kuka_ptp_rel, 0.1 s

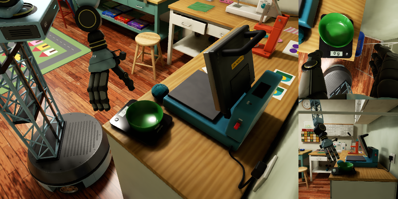R joints 1 42 -42 138 147 20 -47, 453 -384 141, 21 -43 -88, -64 -74 21, 152, tips 0 -90 176, 30 85 178, 0 85 178, -30 84 178. Torso joints 696. Camera 504 -961 668, 9 71 -70, 99 -14 -1

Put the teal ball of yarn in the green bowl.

PTP_REL {A1 -3.21, A2 0.46, A3 -0.56, A4 -0.60, A5 -0.93, A6 -1.17, A7 5.00}
GRIP(140.3)
SET_index({index_x 0.0, index_y -3.7, index_z -0.1})
SET_middle({middle_x 0.0, middle_y -3.4, middle_z 0.0})
SET_ring({ring_x 0.0, ring_y -3.7, ring_z -0.1})
